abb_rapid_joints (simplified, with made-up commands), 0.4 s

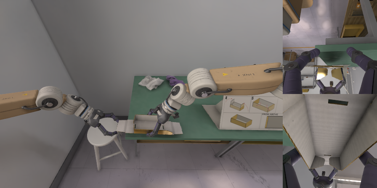R joints 111 21 -113 103 -40 14 -5, 402 -28 51, 2 50 -87, -100 -5 -6, 74, tips 0 -47 146, 0 45 146. L joints 94 49 -104 102 -39 23 -30, 410 142 19, 0 -71 -71, 100 0 0, 53, tips 0 42 146, 0 -28 146. Torso joints 385. Base. Camera 121 3 467, 79 1 -61, 1 -100 0
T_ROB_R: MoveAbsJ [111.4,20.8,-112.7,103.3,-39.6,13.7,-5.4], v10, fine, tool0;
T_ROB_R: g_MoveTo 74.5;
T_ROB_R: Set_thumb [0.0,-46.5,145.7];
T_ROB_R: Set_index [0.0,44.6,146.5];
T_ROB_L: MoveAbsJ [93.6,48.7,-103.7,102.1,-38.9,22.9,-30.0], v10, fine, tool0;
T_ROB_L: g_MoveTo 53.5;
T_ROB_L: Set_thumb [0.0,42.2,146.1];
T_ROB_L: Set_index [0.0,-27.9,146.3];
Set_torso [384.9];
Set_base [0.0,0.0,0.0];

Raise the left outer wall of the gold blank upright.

T_ROB_R: MoveAbsJ [111.3,20.3,-114.6,103.1,-37.7,13.4,-5.4], v20, fine, tool0;
T_ROB_R: g_MoveTo 60.5;
T_ROB_R: Set_thumb [0.0,-43.3,146.1];
T_ROB_R: Set_index [0.0,38.0,146.5];
T_ROB_L: MoveAbsJ [92.0,41.5,-101.2,102.8,-38.1,16.8,-23.0], v150, fine, tool0;
T_ROB_L: g_MoveTo 40.7;
T_ROB_L: Set_thumb [0.0,33.0,146.1];
T_ROB_L: Set_index [0.0,-24.8,146.4];
Set_torso [384.0];
Set_base [0.1,0.0,0.0];
